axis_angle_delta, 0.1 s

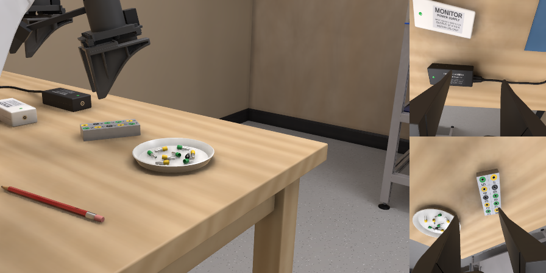R 400 -8 92, 18 -10 -98, 36 93 -3, 60. L 397 296 122, -1 -1 -100, -3 100 -1, 75. Camera 12 -689 264, 65 69 -32, 73 -68 1

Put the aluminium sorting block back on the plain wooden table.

right position: -0.1 -0.1 0.1; rotation: -0.64 0.76 0.00 0.1
left position: 0.0 0.0 0.0
